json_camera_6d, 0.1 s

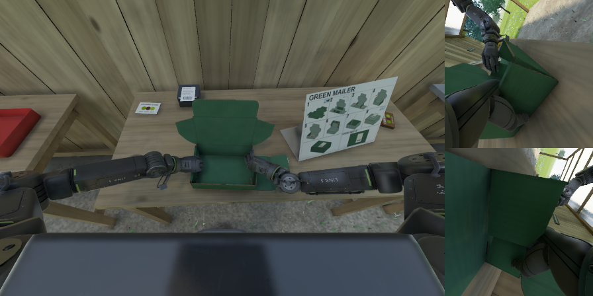R 124 36 673, -8 -53 84, -100 1 -8, 0, tips 12 34 103, 18 42 105, 4 42 105, -10 39 102, -23 40 92. L -116 90 686, 7 16 98, -100 7 6, 6, tips 13 -30 104, 17 -47 104, 4 -49 104, -11 -50 102, -23 -51 92. Base. Head 0 58. Camera 1473, 0 -53 -85
{"right": {"position": [0.124, 0.036, 0.673], "rotation": [-0.032, 0.848, 0.529, -0.997, 0.014, -0.082], "gripper": 0.000, "thumb": [0.012, 0.034, 0.103], "index": [0.018, 0.042, 0.105], "middle": [0.004, 0.042, 0.105], "ring": [-0.010, 0.039, 0.102], "little": [-0.023, 0.040, 0.092]}, "left": {"position": [-0.116, 0.090, 0.686], "rotation": [0.059, 0.984, -0.166, -0.996, 0.070, 0.063], "gripper": 0.006, "thumb": [0.013, -0.030, 0.104], "index": [0.017, -0.047, 0.104], "middle": [0.004, -0.049, 0.104], "ring": [-0.011, -0.050, 0.102], "little": [-0.023, -0.051, 0.092]}, "base": [0.000, 0.000, 0.000], "head": [0.000, 1.011]}

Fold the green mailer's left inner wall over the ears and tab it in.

{"right": {"position": [0.126, 0.038, 0.679], "rotation": [-0.024, 0.861, 0.509, -0.997, 0.016, -0.075], "gripper": 0.000, "thumb": [0.019, 0.072, 0.075], "index": [0.014, 0.015, 0.089], "middle": [0.004, 0.029, 0.097], "ring": [-0.009, 0.033, 0.099], "little": [-0.023, 0.040, 0.091]}, "left": {"position": [-0.117, 0.090, 0.686], "rotation": [0.058, 0.992, -0.115, -0.995, 0.067, 0.076], "gripper": 0.007, "thumb": [0.013, -0.028, 0.104], "index": [0.017, -0.049, 0.104], "middle": [0.004, -0.051, 0.104], "ring": [-0.011, -0.052, 0.102], "little": [-0.023, -0.053, 0.092]}, "base": [0.000, 0.000, 0.000], "head": [-0.002, 1.010]}
